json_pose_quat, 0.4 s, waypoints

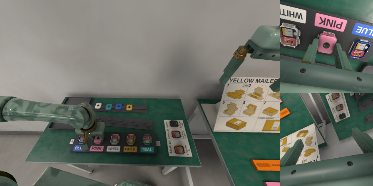R 410 -212 399, 0 0 -100, 0 100 0, 110. L 295 266 38, -1 0 -100, -19 98 0, 35. Base. Camera 146 18 585, 66 15 -74, 22 -98 0
{"right": {"position": [0.410, -0.212, 0.399], "rotation": [0.000, 0.000, -1.000, 0.000], "gripper": 0.110}, "left": {"position": [0.295, 0.266, 0.038], "rotation": [0.004, 0.095, -0.995, 0.000], "gripper": 0.035}, "base": [0.000, 0.000, 0.000]}

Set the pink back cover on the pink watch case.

{"left": {"position": [0.296, 0.266, 0.037], "gripper": 0.050}}
